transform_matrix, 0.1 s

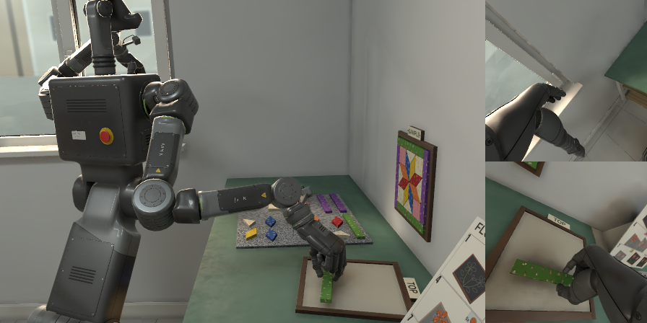R -74 -661 38, 0 0 -100, -14 -99 0, 12, tips 15 28 124, 15 65 125, 7 44 71, -10 41 63, -22 40 57. L 386 200 478, 0 0 -100, -100 0 0, 96, tips 15 12 123, 21 -106 124, 4 -106 125, -13 -107 122, -28 -104 102. Base. Camera -929 -822 527, 89 39 -23, 39 -92 -4
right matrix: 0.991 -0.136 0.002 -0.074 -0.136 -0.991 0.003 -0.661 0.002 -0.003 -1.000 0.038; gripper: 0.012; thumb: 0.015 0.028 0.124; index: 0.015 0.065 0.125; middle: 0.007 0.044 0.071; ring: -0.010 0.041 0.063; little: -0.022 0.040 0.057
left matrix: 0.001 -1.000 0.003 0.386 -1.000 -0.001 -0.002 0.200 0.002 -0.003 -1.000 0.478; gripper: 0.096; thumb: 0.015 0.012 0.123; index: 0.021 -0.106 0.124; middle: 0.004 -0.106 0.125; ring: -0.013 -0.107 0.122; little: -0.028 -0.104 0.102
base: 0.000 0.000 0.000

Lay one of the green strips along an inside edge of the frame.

right matrix: 0.991 -0.131 0.003 -0.075 -0.131 -0.991 0.003 -0.658 0.002 -0.004 -1.000 0.038; gripper: 0.000; thumb: 0.015 0.031 0.123; index: 0.015 0.063 0.125; middle: 0.006 0.043 0.071; little: -0.021 0.039 0.057
left matrix: 0.001 -1.000 0.001 0.386 -1.000 -0.001 -0.002 0.199 0.002 -0.001 -1.000 0.478
base: 0.000 0.000 0.001
